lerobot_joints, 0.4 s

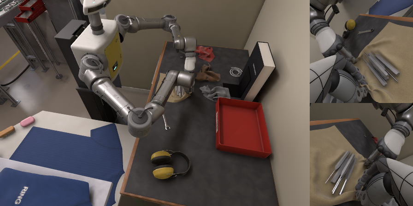R joints 69 53 -67 117 81 -52 -17, 601 -47 972, 22 0 -98, -1 100 0, 0, tips 18 47 131, 24 61 135, 6 59 133, -11 57 131. L joints 60 54 -57 120 78 -58 -18, 597 78 970, 23 1 -97, -2 100 0, 0, tips 18 -47 132, 24 -61 135, 6 -59 134, -11 -56 131. Torso joints 717. Base. Camera 561 -837 1820, -14 61 -78, 98 21 -1
{"right_j1.pos": 69.1, "right_j2.pos": 52.7, "right_j3.pos": -66.7, "right_j4.pos": 117.4, "right_j5.pos": 80.5, "right_j6.pos": -51.6, "right_j7.pos": -16.7, "right_grip.pos": 0, "right_thumb_x.pos": 18.2, "right_thumb_y.pos": 46.9, "right_thumb_z.pos": 131.5, "right_index_x.pos": 24.3, "right_index_y.pos": 61.1, "right_index_z.pos": 134.6, "right_middle_x.pos": 5.9, "right_middle_y.pos": 59.0, "right_middle_z.pos": 133.5, "right_ring_x.pos": -11.0, "right_ring_y.pos": 57.4, "right_ring_z.pos": 130.9, "left_j1.pos": 60.4, "left_j2.pos": 53.6, "left_j3.pos": -56.7, "left_j4.pos": 119.8, "left_j5.pos": 78.1, "left_j6.pos": -58.2, "left_j7.pos": -18.3, "left_grip.pos": 0, "left_thumb_x.pos": 18.1, "left_thumb_y.pos": -46.6, "left_thumb_z.pos": 132.2, "left_index_x.pos": 24.3, "left_index_y.pos": -61.0, "left_index_z.pos": 135.1, "left_middle_x.pos": 6.3, "left_middle_y.pos": -58.5, "left_middle_z.pos": 133.9, "left_ring_x.pos": -10.9, "left_ring_y.pos": -55.7, "left_ring_z.pos": 131.5, "t1.pos": 717.0, "forward.pos": 0.0, "left.pos": 0.0, "turn_left.pos": 0.0}

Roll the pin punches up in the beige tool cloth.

{"right_j1.pos": 66.9, "right_j2.pos": 54.4, "right_j3.pos": -67.0, "right_j4.pos": 123.7, "right_j5.pos": 69.9, "right_j6.pos": -50.6, "right_j7.pos": -11.2, "right_grip.pos": 0, "right_thumb_x.pos": 18.2, "right_thumb_y.pos": 52.8, "right_thumb_z.pos": 129.4, "right_index_x.pos": 23.4, "right_index_y.pos": 55.4, "right_index_z.pos": 132.5, "right_middle_x.pos": 5.9, "right_middle_y.pos": 59.0, "right_middle_z.pos": 133.0, "right_ring_x.pos": -11.0, "right_ring_y.pos": 57.4, "right_ring_z.pos": 130.9, "left_j1.pos": 58.0, "left_j2.pos": 55.2, "left_j3.pos": -57.0, "left_j4.pos": 126.3, "left_j5.pos": 68.8, "left_j6.pos": -57.2, "left_j7.pos": -14.1, "left_grip.pos": 0, "left_thumb_x.pos": 18.1, "left_thumb_y.pos": -54.6, "left_thumb_z.pos": 129.3, "left_index_x.pos": 23.2, "left_index_y.pos": -53.2, "left_index_z.pos": 132.2, "left_middle_x.pos": 6.3, "left_middle_y.pos": -57.8, "left_middle_z.pos": 133.8, "left_ring_x.pos": -10.9, "left_ring_y.pos": -55.6, "left_ring_z.pos": 131.5, "t1.pos": 717.0, "forward.pos": 0.1, "left.pos": 0.0, "turn_left.pos": 0.0}
